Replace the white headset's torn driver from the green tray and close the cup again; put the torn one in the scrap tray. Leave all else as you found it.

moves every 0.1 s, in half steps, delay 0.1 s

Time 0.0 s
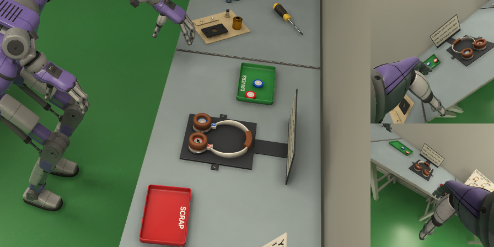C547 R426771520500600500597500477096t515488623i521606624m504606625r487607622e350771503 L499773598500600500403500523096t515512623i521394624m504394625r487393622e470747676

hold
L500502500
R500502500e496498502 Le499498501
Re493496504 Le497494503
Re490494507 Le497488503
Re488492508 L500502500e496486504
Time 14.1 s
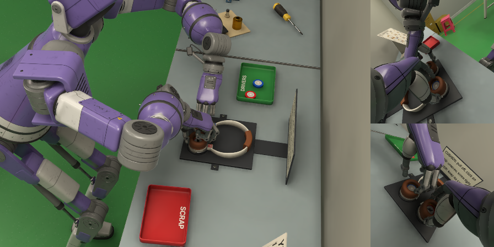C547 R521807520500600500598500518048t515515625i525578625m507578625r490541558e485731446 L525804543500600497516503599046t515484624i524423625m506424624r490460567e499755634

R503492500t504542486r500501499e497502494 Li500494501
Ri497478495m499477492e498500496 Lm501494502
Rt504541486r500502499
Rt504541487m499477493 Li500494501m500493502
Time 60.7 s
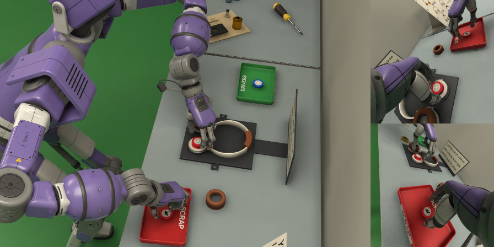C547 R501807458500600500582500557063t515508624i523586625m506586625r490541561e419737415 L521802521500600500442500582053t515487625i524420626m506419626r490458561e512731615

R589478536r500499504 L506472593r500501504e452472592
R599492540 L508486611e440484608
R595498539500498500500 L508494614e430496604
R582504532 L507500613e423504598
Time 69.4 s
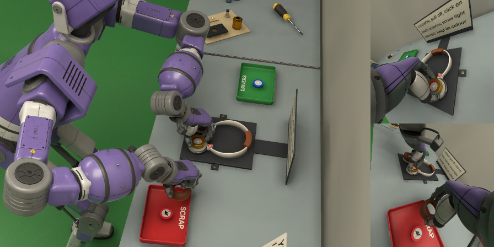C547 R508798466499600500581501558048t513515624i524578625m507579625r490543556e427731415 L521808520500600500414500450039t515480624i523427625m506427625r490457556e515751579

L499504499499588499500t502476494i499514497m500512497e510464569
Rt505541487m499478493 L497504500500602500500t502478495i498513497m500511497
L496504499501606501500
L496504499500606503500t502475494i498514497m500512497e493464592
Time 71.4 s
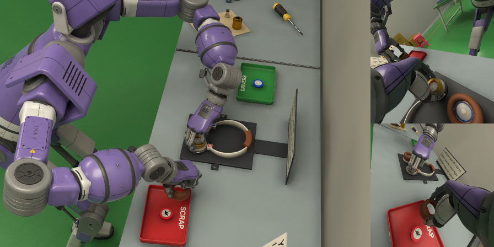C547 R508798466499600500581501558048t515515624i524578625m506579625r490543556e427731415 L521809520501600500568500573039t514481624i524428625m506427625r490457556e515744605

L499504504501608501500
L500504503501608501500t504471492i498515496m500514495e502502395
L500504503503608500500
L500502503503602500500e492482405
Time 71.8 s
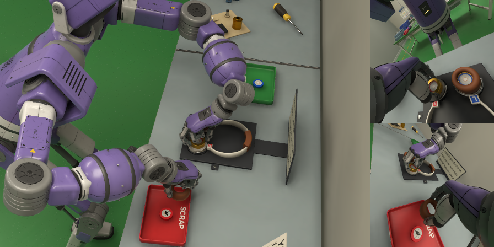C547 R508799466499600500581501558048t515515624i524578625m506579625r490543556e427731415 L521809520500600499600500507039t514481624i523428625m506427625r490457556e516746585

L501502501503582500500
L501502501503560500500t504468491i498516496m500514496
L501502501501530499500
L500502503500510500500
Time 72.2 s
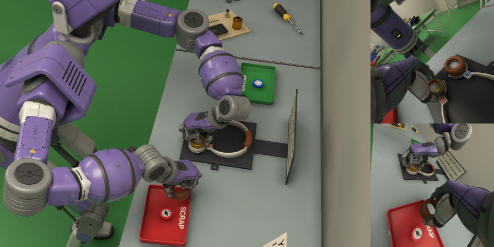C547 R508798466499600500581501558048t515515624i524578625m506579625r490543556e427731415 L521809520500600500590500456039t515482624i523428625m506427625r490457556e514744571

hold
hold
L500500500500500500500
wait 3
L500500500
hold
Lt502469491
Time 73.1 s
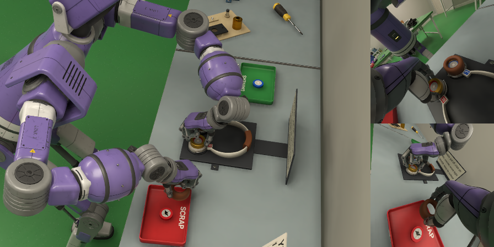C547 R508798466499600500581501558048t515515624i524578625m506579625r490543556e427731415 L521809520500600499589500454039t515482624i523428625m506427625r490457556e514744570

hold
Lt501474494i499513497m500511497
L500502500t500490499i500505499m500504499
L500502503501500499500t500501500i500499500m500499500
Li499499500m500499500
L501500501t501501500i499498500m500498500
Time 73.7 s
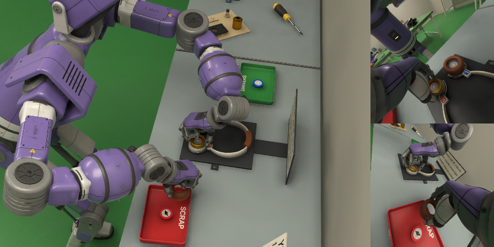C547 R508798466499600500581501558048t515515624i524578625m506579625r490543556e427731415 L521809521500600500589500454043t514484625i523427625m506426626r490457556e514744570

L500498500500498500500t501501500i500498500m500498500
Rt503542486 L500494500500494500500t501504500i500495500m500495500r500500501
L501490499500476500500t500504500i500495500m500495500r500501505
L501488496500452500500t500502500i500496500r500503506
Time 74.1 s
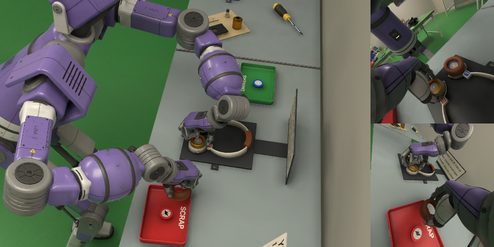C547 R508798466499600500581501558048t514515624i524578625m506579625r490543556e427731415 L521808521501600500592500461051t515487625i523422625m506421626r490458557e515743572

L500492497500422500500m500499500r500502507e509500558
L500494500500400500500t500499500r500501505e510500586
L500496500499390501500r500500504
L500498500499386501500t500499500e498498613
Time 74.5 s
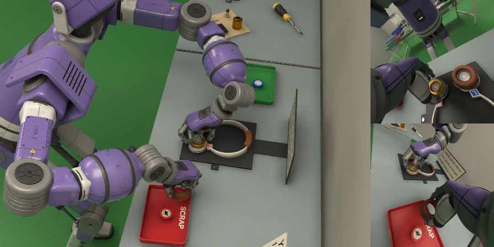C547 R508798466499600500581501558048t514515624i524578625m506579625r490543556e427732415 L521806520501600501597499523052t515487625i523420625m506420626r490460565e516744587

L500498500499386501500
L500498500499386501500e488476601
L499500501497390500500
L499500501499400499500e487446561
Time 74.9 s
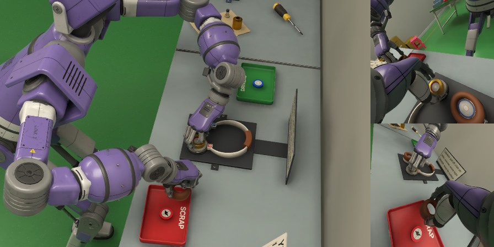C547 R508798466499600500581501558048t514515624i524578625m506579625r490543556e427731415 L521806520500600501560499580052t515487625i523420625m506420626r490460566e515742602

L499500499499412499500
L499498499497432500500e493430510
L499500499499446501500
L500500500500452500500
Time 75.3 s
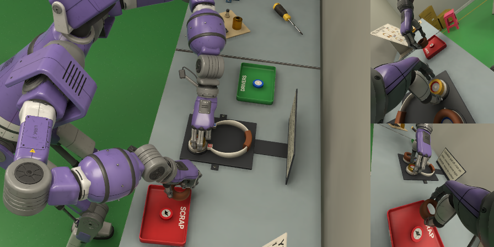C547 R508798466499600500581501558048t514515624i524578625m506579625r490543556e427731415 L521806520501600500507500600052t515487625i523420625m506420626r490460566e513730611

Rt505541487m500478493 L497500500500452500500e496448480
L496500502499446501500
L497500500499438501500
L503500500500432500500
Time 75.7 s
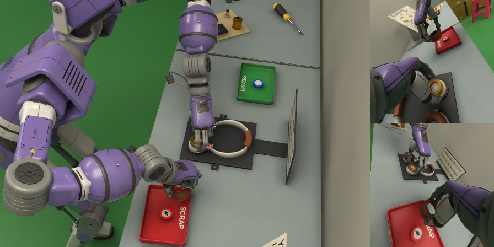C547 R508798466499600500581501558048t514515624i524578625m507579625r490543556e427731415 L520806520500600501466499594052t515487625i523420625m506420626r490460566e513724610

L504498498500424500500e507550496
L503500497500406500500e513544468
L501500499499392499500e518536440
L501500499500386497500
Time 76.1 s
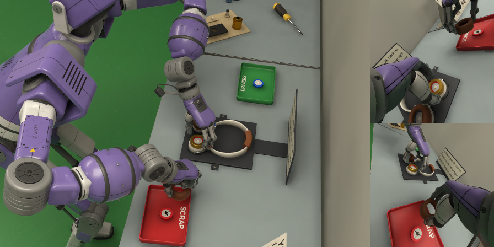C547 R508798466499600500581501558048t514515624i524578625m507579625r490543556e427731415 L521806520499600500417499556052t515487625i523420625m506420626r490460566e515733605

L501498499501386499500e515532402
L500500500501386501500
L497502500501394501500e501534408
L497506500503406500500
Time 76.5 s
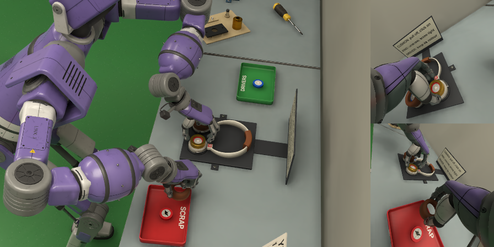C547 R508798466499600500581501558048t514515624i524578625m507579625r490543556e427731415 L521806520499600499401499489052t515487625i523420625m506420626r490460566e517739591

L499508499503430500500e495512438
L497514500503454500500e496498455
L500512500501476499500e498492476
Le498500490
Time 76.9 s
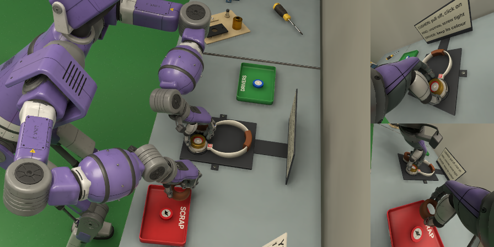C547 R508798466499600500581501558048t514515624i524578625m507579625r490543556e427731415 L521808520500600500416500446052t515487625i523420625m506420626r490460566e516742577

L500504500500498500500
hold
hold
hold
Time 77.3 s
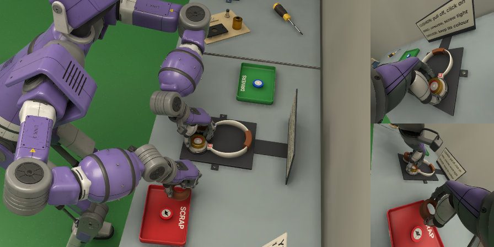C547 R508798466499600500581501558048t514515624i524578625m507579625r490543556e427731415 L521809520500600500416500446052t515487625i523420625m506420626r490460566e516742577

Le499520504
Le497536509
L501500501t500495500i501504500m500505500e498536511
L501500501t500490500i501510500m500511500
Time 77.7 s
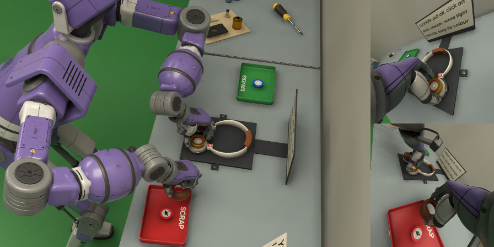C547 R508798466499600500581501558048t514515624i524578625m507579625r490543556e427731415 L521809520500600500416500446052t515487625i523420625m506420626r490460566e515746578

Lt500492499i500504500m500504499
Lt501477495i499509498m500509497r500500498
L499500499500510500500t503462487i498516496m500516493r500500497
L500502500500534500500t504457483i498521494m499521492
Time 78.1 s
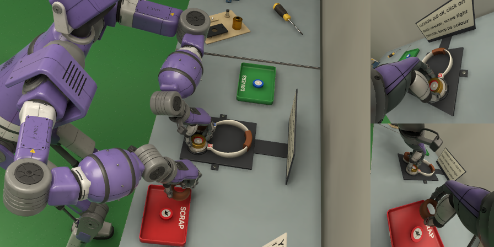C547 R508798466499600500581501558048t514515624i524578625m507579625r490543556e427731415 L521809520500600500416500446041t516480624i524425625m506425625r490460565e515748578

L501502501500560500500t504456482i497524493m499524491r500500497
L501502501500586500500r500500497e507466563
L500502500499600501500t504458483m500523492
L499502501499606501500t503460485i498522495m501521493r500500497e498462591
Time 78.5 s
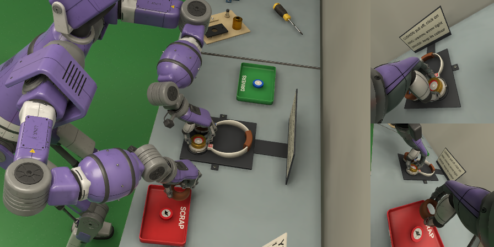C547 R508798466499600500581501558048t514515624i524578625m507579625r490543556e427731415 L521809520500600500400500490039t516479624i523426625m505426625r490460561e516744586

L499504501500606500500t503463487i498520495m501519494
L499504501500606500500t502466489i498518496m501518495r500499497e486468585
L499504501501606501500t502469490i498517496m500516495
L499504501500606503500t502471492i498516497e485454551
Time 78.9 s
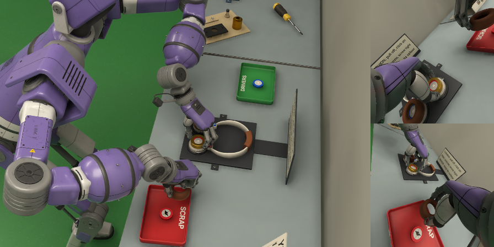C547 R508798466499600500581501558048t514515624i524578625m507579625r490543556e427731415 L521809520500600500420500560039t515479624i524426625m505426625r490459558e515737604

L499504501499598501500t502473492i499515497m501515495r500499499
L500504500499574501500e497440497
L500504500499552501500r500499499
Rt505542487i497477495 L497504500500542503500t502470491i498516496m500516495r500499499
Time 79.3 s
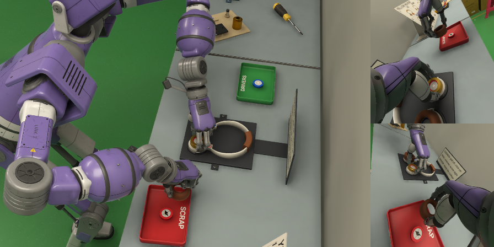C547 R508799466499600500581501558048t514515624i524578625m507579625r490543556e427731415 L521809520501600500469500595040t515480624i525426625m506426625r490458556e513727610

L500502500501540501500t503468490i497516496m499517494e500458465
L501502499501542501500e503502491
L501502499500546500500t505468490i497516496e504566525
L500502500500554500500t504467489i498517496e504600537
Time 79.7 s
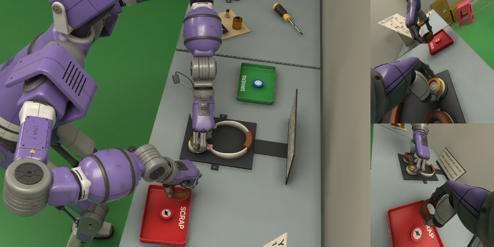C547 R508798466499600500581501558048t515515625i523578625m507578625r490543556e427731415 L521809520500600500498500600039t515480624i524426625m505426625r490457556e513720605

L500502503500556500500t504466489e501600523
L499502501500566500500t503466489i498518496m501517495
L501502501500584500500
L500502500500600500500
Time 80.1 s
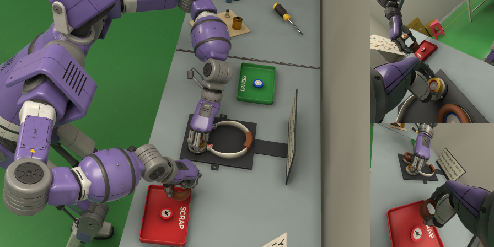C547 R508798466499600500581501558048t515515625i523578625m507578625r490543556e427731415 L521809520500600500547500588039t515480624i524426625m506426625r490457556e514741608

L500502500500608500500t503467489i498517496
L499502501501606499500e512516402
L499502501501606499500t503468490
L499502501501606499500e502498395
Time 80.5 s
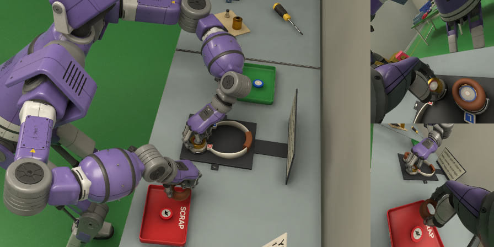C547 R508798466499600500581501558048t515515625i523578625m507578625r490543556e427731415 L521809520500600499591500541039t514480624i524426625m506426625r490457556e516746594

L499502501501606499500e496488398
L500502500501600499500t504469491i498515497m499515495
L500502500501580499500i498514497e490486431
L499502501501556499500t504469491
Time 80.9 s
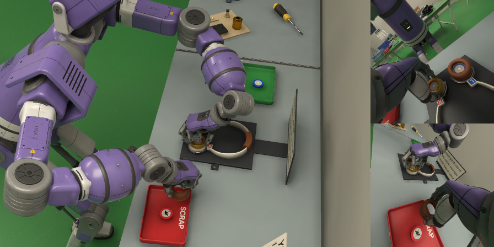C547 R508798466499600500581501558048t515515625i523578625m507578625r490543556e427731415 L521809520499600499596501471039t515481624i524427625m506427625r490457556e515745575

Rt504543486 L499502501503528497500m500514496
hold
hold
L500500500500500500500t502470492i498513497m500513496
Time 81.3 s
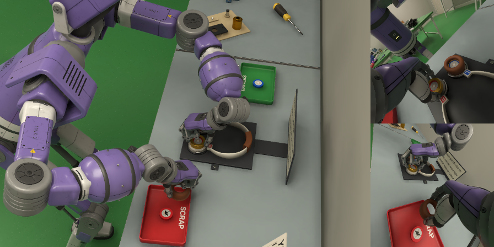C547 R508798466499600500581501558048t515515625i523578625m507578625r490543556e427731415 L521809520499600500589500454039t516481624i524427625m505427625r490457556e514743569

hold
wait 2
L500500500500500500500
hold
hold
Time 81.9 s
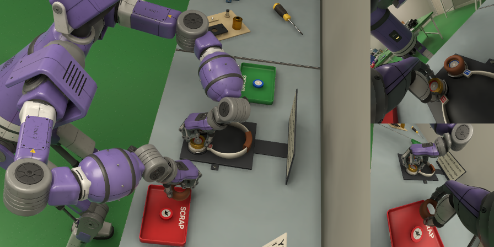C547 R508798466499600500581501558048t515515625i523578625m507578625r490543556e427731415 L521809520498600499589501454040t516481624i524427625m505427625r490457556e514744569

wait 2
Rt503543486m500478492 Lt501484497i499507499m500506498
L500502503501498496500t499500500i500501500m500501500
Lt500501500i500499500m500499500
L501500501t500501500i500498500m500498500
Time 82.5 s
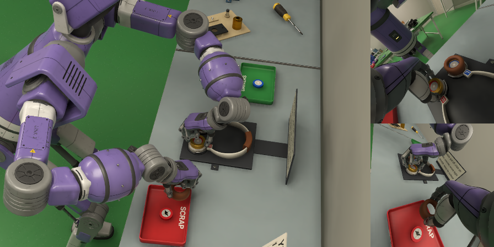C547 R508798466499600500581501558048t515515624i523578625m507578625r490543556e427731415 L521809520499600499589500455042t515484625i524427625m505427625r490457556e514744569

L503498500t501501500i500497500m500497500
L501494499501494499500t501501500i500497500m500497500
L500490500500474500500t500504500i500495500m500495500r500501504
L499490499500448500500t499503500r500501505
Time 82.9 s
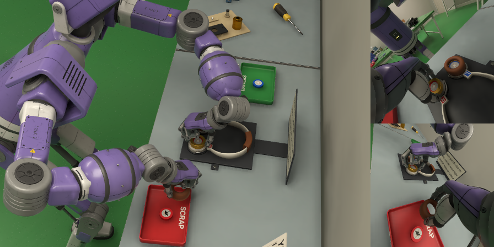C547 R508798466499600500581501558048t514515624i523578625m507578625r490543556e427731415 L521808520500600500591500458047t516485625i524423625m505423625r490457556e514743570

L500492500500420500500t499501500m501498500r500501506e509500566
L500494500500400500500r500501505e510496586
L501496501500388500500r500501505
L501498501500386500500r500501504e500494609
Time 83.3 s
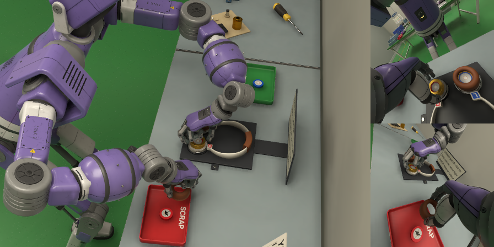C547 R508798466499600500581501558048t514515624i523578625m507578625r490543556e427731415 L521807520500600500599499516052t515487625i524420625m506420626r490459563e516743582

L501498501499386501500
L500498500497386500500e487476605
L499500501497392500500
L500500500499400499500e487438559
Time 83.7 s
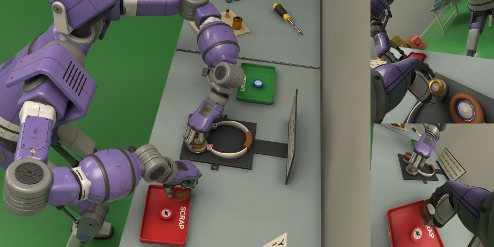C547 R508798466499600500581501558048t514515624i523578625m507578625r490543556e427731415 L521807520500600501557499582052t515487625i524420625m506420626r490460566e515741603

L499500499500418500500
L499498499499434501500e494422503
L499500499499448501500
L500500500500454500500e495436479
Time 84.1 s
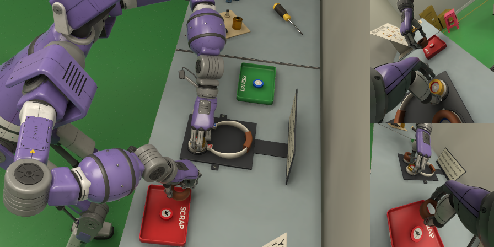C547 R508799466499600500581501558048t514515624i523578625m507578625r490543556e427732415 L521807520500600500506500600052t515487625i524420625m506420626r490460566e513728610

L497500500500456500500e497474494
L496502502500446500500e501536525
L499502501500432500500
L506498500499420499500
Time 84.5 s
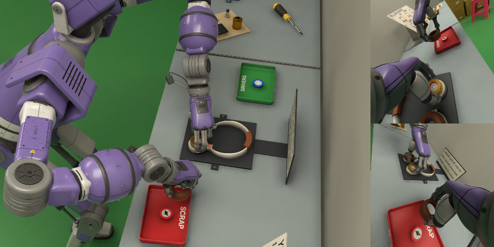C547 R508799466499600500581501558048t514515624i523578625m507578625r490543556e427732415 L520807521499600501466499594052t515487625i524420625m506420626r490460566e513727611

L506496497499408499500
L503500497499394499500e514550456
L501500499499388499500
L501500499500384500500e516532406
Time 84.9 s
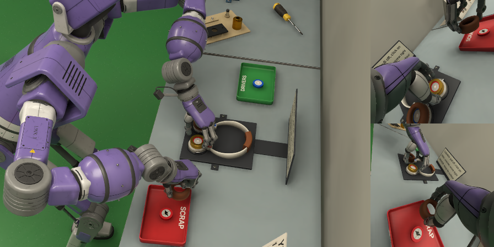C547 R508798466499600500581501558048t514515624i523578625m507578625r490543556e427731415 L521806520500600499413500549052t515487625i524420625m506420626r490460566e515737604

L500502500501384501500
L499500499503386500500e506532396
L497504500503398500500
L497506500503416500500e496512422
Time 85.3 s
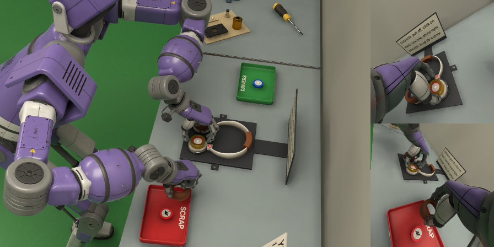C547 R508798466499600500581501558048t514515624i523578625m507578625r490543556e427731415 L521806520500600499402499481052t515487625i524420625m506420626r490460566e516742589

L497510500503442500500e497492445
L500512500501464499500e497488465
L500512500e498498482
L500506500500494500500
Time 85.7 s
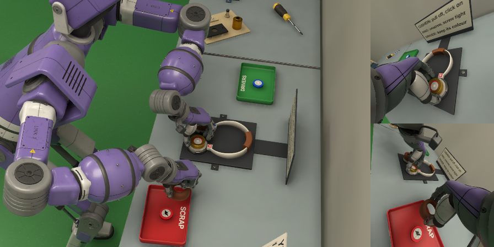C547 R508798466499600500581501558048t514515624i523578625m507578625r490543556e427731415 L521808520501600500416500446052t515487625i524420625m506420626r490460566e516744578

hold
hold
hold
Le499512501
Le497526506
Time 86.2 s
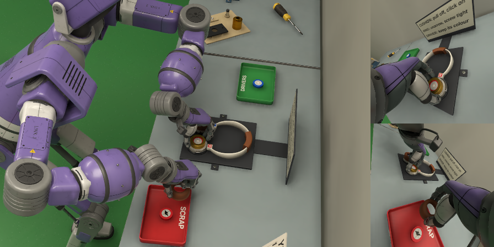C547 R508798466499600500581501558048t514515624i523578625m507578625r490543556e427731415 L521809520500600500416500446052t515487625i524420625m506420626r490460566e516744577

Lt500499500i500501500m500501500e496536507
Lt500493500i500507500m500507500
L501500499t500492500i500508500m500508500
L501498499500502500500t501486498i499507499m500507498r500500499
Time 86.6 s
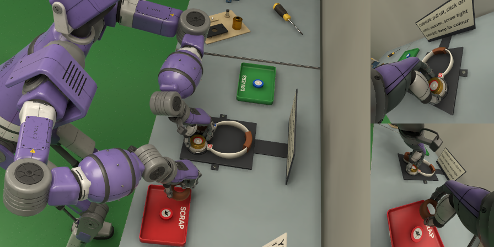C547 R508798466499600500581501558048t514515624i523578625m507578625r490543556e427731415 L521809520500600500416500446045t515483625i524424626m506424626r490460566e515749578

Lt502471492i498513497m500513495r500500497
L500500500500520500500t504456483i497521494m499520492
L500500500500544500500t504457482i498522494r500500497
Rt505543485i499477495m498478492 L501500501500570500500t504456482i498525493m499523492r500500497
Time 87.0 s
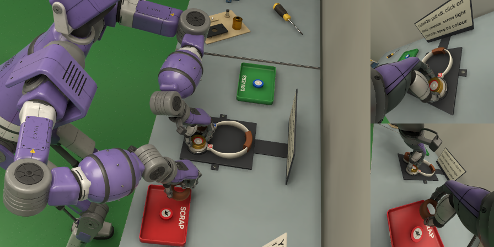C547 R508798466499600500581501558048t514515624i523578625m507578625r490543556e427731415 L521809520500600500413500450039t515480624i524425625m506426625r490460564e515748579

L501502501500590500500t504457482m500522492
L500502500500604500500t504460484i497523494r500500497e502464586
L500502500500606500500t503463487i497520495m500519494
L500502500500608500500t502467489i497518496m500516495r500499497e491462592
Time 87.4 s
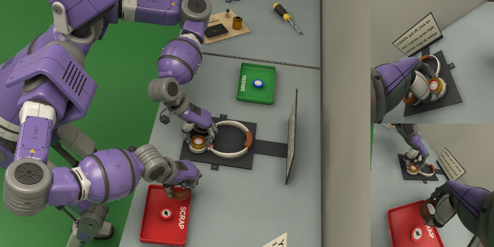C547 R508798466499600500581501558048t515515624i525578625m506578625r490543556e427731415 L521809520500600500400500506038t515479624i525426625m505426625r490459560e516743592

Rt505542486i497478495m500479493 L499502501499606501500t501471491i497516497m501515496r500499497
L499502501499606501500t501473492i498515497m501514496e484458567
L497504500500606503500t501475493i498515497m501513496r500499498
L500502500501588501500t501476494i498515497
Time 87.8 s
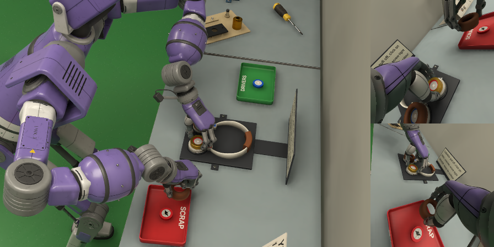C547 R508798466499600500581501558048t515515624i525578625m506578625r490543556e427731415 L521809520500600500432500573039t515479624i524425625m506426625r490458557e514735609

L500502500499566501500t502474493m500514496r499498499
Re500502500 L497502500499550501500t502472492i498516496m500515495e499444475
L499502501500546500500t503470491e500452467
L501502499500544500500t503468490i498517496m500516495e501496487
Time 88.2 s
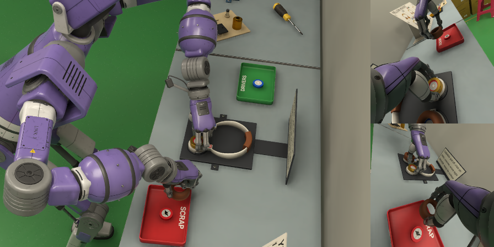C547 R508798466499600500581501558048t515515624i525578625m506578625r490543556e427731415 L521809520500600500477500597039t514480624i524426625m506426625r489457555e513724609

L501502499500548500500t504467490i498518496m500517495e503552517
L500502500500554500500t503466489e502586530
L500502500501556501500e501594520
L499502501501562501500t503468490i497517496m500516495
